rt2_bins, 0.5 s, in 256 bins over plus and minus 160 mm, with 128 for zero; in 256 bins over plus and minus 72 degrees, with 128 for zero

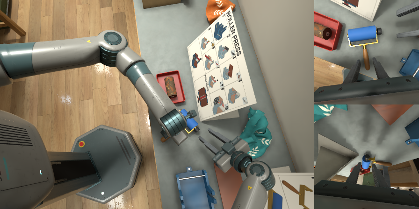R 648 -212 97, -12 70 -71, -99 -17 0, 42. L 525 -123 60, 0 0 -100, 18 -98 0, 47. Base. Camera 458 -199 890, 9 26 -96, 87 -49 -5

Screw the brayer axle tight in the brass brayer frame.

0 127 134 161 128 129 129 171 126 128 102 128 128 128 168 128 128 128
